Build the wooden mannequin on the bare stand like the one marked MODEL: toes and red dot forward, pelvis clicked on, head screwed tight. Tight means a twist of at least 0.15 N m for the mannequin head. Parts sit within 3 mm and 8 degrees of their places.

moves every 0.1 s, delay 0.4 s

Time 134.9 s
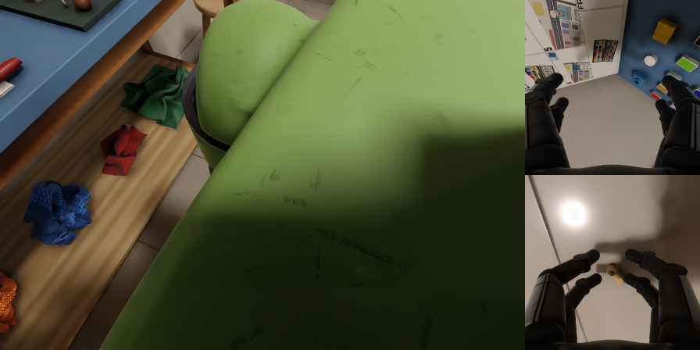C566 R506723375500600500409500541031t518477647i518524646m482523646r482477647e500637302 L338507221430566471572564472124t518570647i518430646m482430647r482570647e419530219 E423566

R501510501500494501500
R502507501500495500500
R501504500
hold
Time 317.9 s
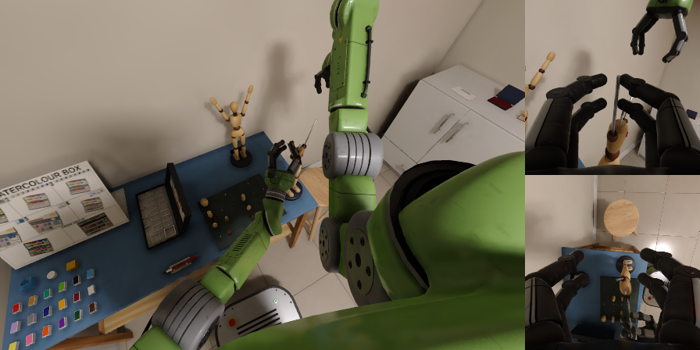C556 R555605397513596523555512417069t518457646i518543647m482543647r482457646e543583316 L519631366525470592592478467014t519515646i518485646m482485647r482515646e466615250 E477556

L498499500499501499500
L498499500499501499500
hold
hold
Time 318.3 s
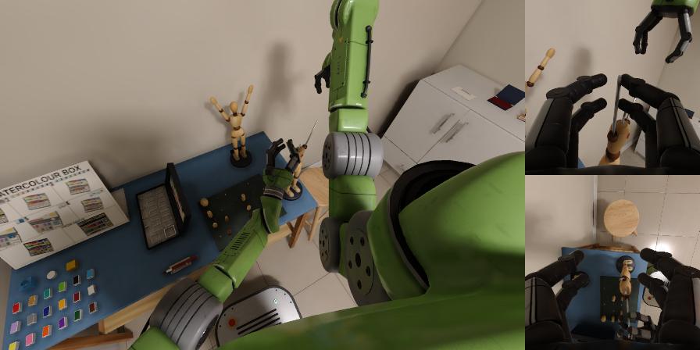C556 R555605397513596523555512417069t518457646i518543647m482543647r482457646e543583316 L519631367527472592591476466014t519515647i518485646m482485647r482515646e465615250 E477556

hold
L499499499
L498499500
L498499501
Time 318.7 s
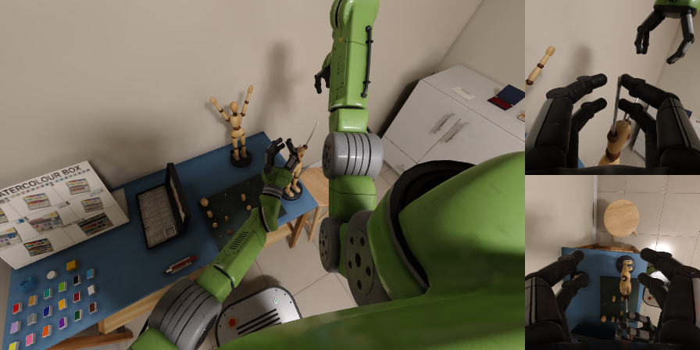C556 R555605397513596523555512417069t518457646i518543647m482543647r482457646e543583316 L518631368527473592590475466014t519515647i518485646m482485647r482515646e465614250 E477556

L498499502
L498499501
L498499500
hold
hold
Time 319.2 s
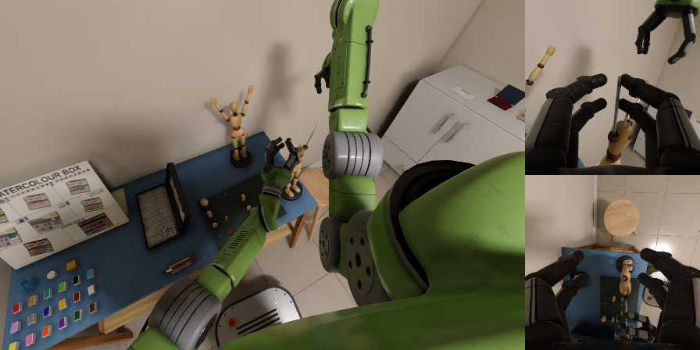C556 R555605397513596523555512417069t518457646i518543647m482543647r482457646e543583316 L518631369527473592590475466014t519515647i518485646m482485647r482515646e465614250 E477556

hold
L499499500
L498499500
L498499500
L498499500t500503500i500496500m500497500r500504500
Lt500509500i500491500m500491500r500509500
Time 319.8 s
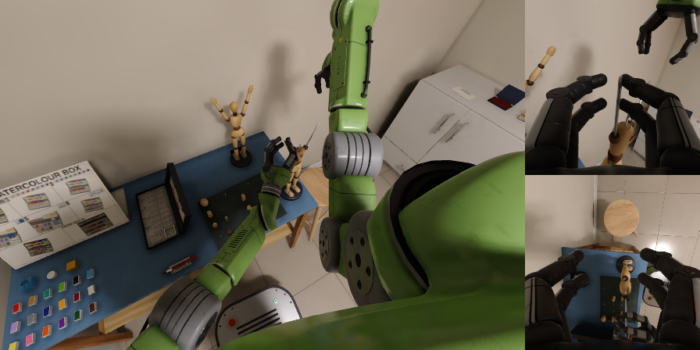C556 R555605397513596523555512417069t518457646i518543647m482543647r482457646e543583316 L517631369527473592590475466014t519515647i518485646m482485647r482515646e465614251 E477556

Lt500509500i500490500m500491500r500510500
Lm500493500
hold
hold
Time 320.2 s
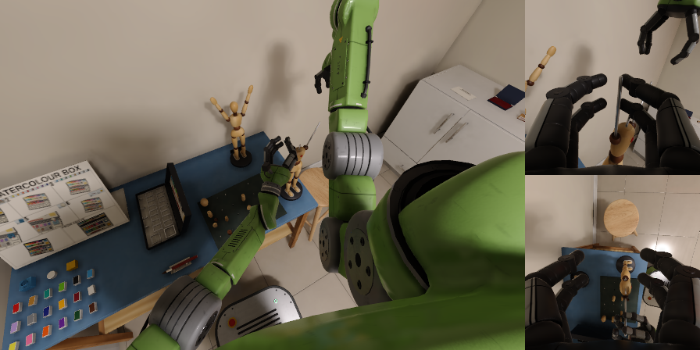C556 R555605397513596523555512417069t518457646i518543647m482543647r482457646e543583316 L517631370527473592590475466015t519516647i518485646m482484647r482515646e465615251 E477556

Lm500499500
hold
L499500496t500503500i500497500m500497500r500503500
L497502485t500509500i500492500m500491500r500508500
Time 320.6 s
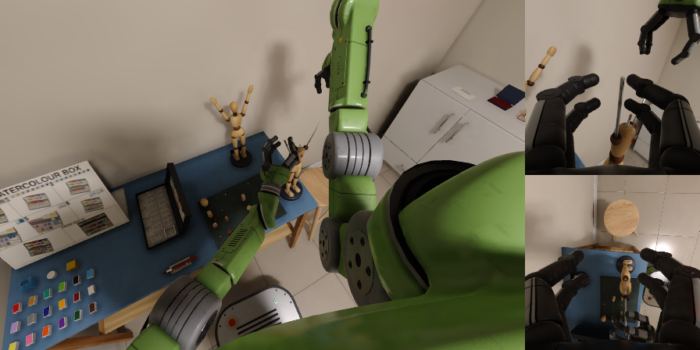C556 R555605397513596523555512417069t518457646i518543647m482543647r482457646e543583316 L517631370527473592590475466034t519525647i518475646m482475647r482525646e465615251 E477556

L494506472i500492500r500508500
L488509463500499500500
L480510462501498500500i500497500r500503500
L466508471501493500500
R499499499 L453505483501488499500
L445502492501485499500
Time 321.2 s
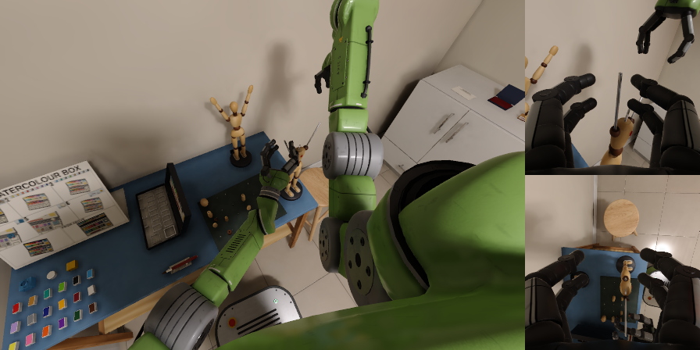C556 R555605397513596523555512417069t518457646i518543647m482543647r482457646e543583316 L516632364527474592591475466046t519532647i518469647m482469647r482531646e463615246 E477556

L443501496501484500500
L443500498501484500500
L443499498501484500500
L442497498501484500500
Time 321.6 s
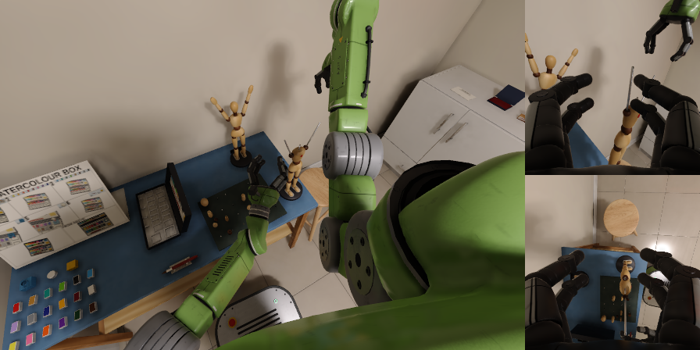C556 R555605398513596523555512417069t518457646i518543647m482543647r482457646e543583317 L503635354519474595593474474051t519534647i518467646m482466647r482533646e456615236 E477556

L442496499500484499500
L442495500500483499500
L442495500500483500500
L442494500501484500500
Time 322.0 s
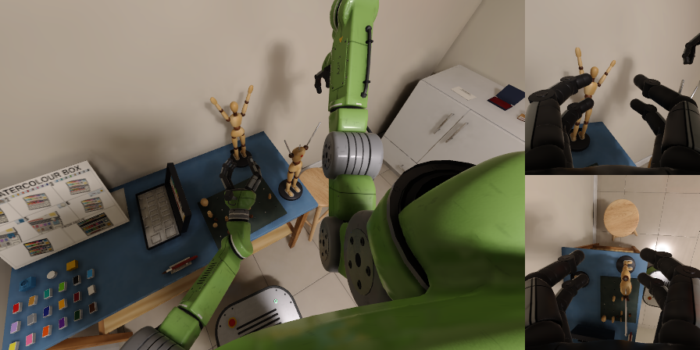C556 R555605398513596523555512417069t518457646i518543647m482543647r482457646e543583316 L480636352499473596597475494051t519534647i518466646m482466647r482534646e452615230 E477556

L443494500501484500500
L443493500500484500500
L443492499500484499500
L443491499500484499500
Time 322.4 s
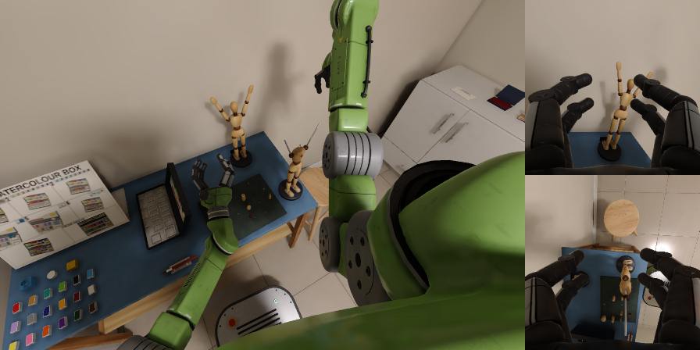C556 R555605398513596523555512417069t518457646i518543647m482543647r482457646e543583317 L456634353478473594596475515051t519534647i518466646m482466647r482534646e450614229 E477556

L443491498500483500500
L442491498500483500500
L442491497501484500500
L443490495501484499500
